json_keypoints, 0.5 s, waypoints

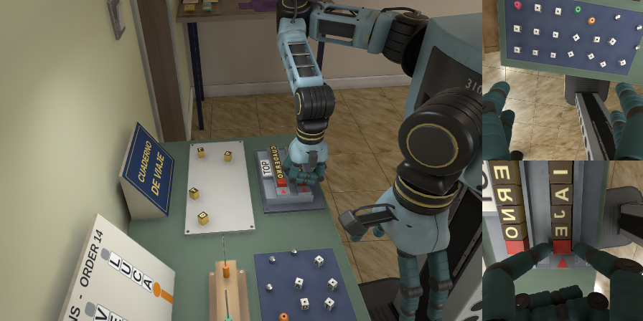R 336 -122 924, 0 0 -100, -99 14 0, 23, tips 19 -20 131, 19 20 131, -19 -19 81, -19 12 105. L 360 241 1091, 0 0 -100, 0 -100 0, 112, tips 19 66 131, 19 -66 131, -19 -66 131, -19 66 131. Base. Camera 607 480 1504, -15 -77 -62, -98 21 -3
{"right": {"points": [335.8, -121.8, 1044.5, 357.6, -125.0, 924.5, 314.6, -119.1, 924.4], "thumb": [18.5, -19.8, 130.9], "index": [18.6, 19.8, 131.1], "middle": [-18.6, -19.2, 81.1], "ring": [-18.6, 11.7, 105.2]}, "left": {"points": [360.7, 241.4, 1211.3, 360.6, 175.5, 1091.4, 360.4, 307.2, 1091.3], "thumb": [18.6, 66.1, 131.0], "index": [18.6, -66.1, 131.1], "middle": [-18.6, -66.1, 131.1], "ring": [-18.6, 66.1, 131.0]}, "base": [0.0, 0.0, 0.000]}

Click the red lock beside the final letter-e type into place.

{"right": {"points": [335.8, -122.8, 1056.8, 357.6, -126.1, 936.8, 314.6, -120.2, 936.7], "thumb": [18.5, -19.7, 131.0], "index": [18.6, 19.8, 131.0], "middle": [-18.6, -21.6, 84.7], "ring": [-18.6, 19.7, 95.3]}, "left": {"points": [360.7, 241.1, 1211.0, 360.6, 175.1, 1091.1, 360.4, 306.8, 1090.9]}, "base": [0.0, -0.1, 0.000]}
